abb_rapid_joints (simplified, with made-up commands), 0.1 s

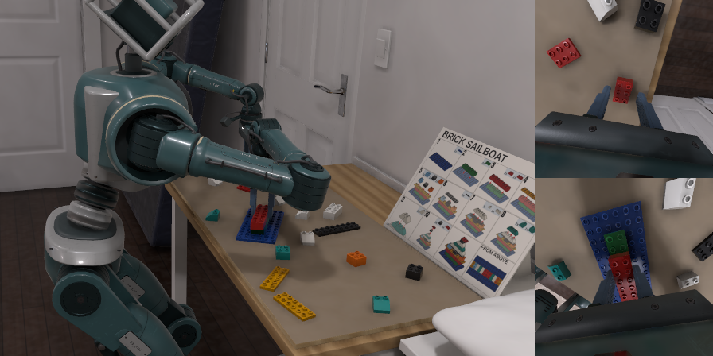R joints 76 22 -84 118 -101 96 28, 335 -27 54, 1 1 -100, 92 -40 0, 31. L joints 106 74 -115 113 -90 80 -142, 397 358 61, 1 0 -100, -1 100 0, 46. Torso joints 325. Base. Camera -65 -1416 650, 27 91 -33, 96 -27 5
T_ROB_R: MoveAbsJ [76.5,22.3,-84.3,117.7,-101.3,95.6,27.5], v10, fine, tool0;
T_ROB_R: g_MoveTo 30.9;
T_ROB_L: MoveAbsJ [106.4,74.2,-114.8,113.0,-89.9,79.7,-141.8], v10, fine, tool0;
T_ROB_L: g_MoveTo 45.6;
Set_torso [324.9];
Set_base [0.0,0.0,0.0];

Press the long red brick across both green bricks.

T_ROB_R: MoveAbsJ [75.2,22.4,-85.6,116.9,-102.8,94.5,26.8], v80, fine, tool0;
T_ROB_R: g_MoveTo 20.5;
T_ROB_L: MoveAbsJ [106.4,74.0,-114.8,112.7,-89.7,79.8,-141.9], v20, fine, tool0;
Set_torso [324.1];
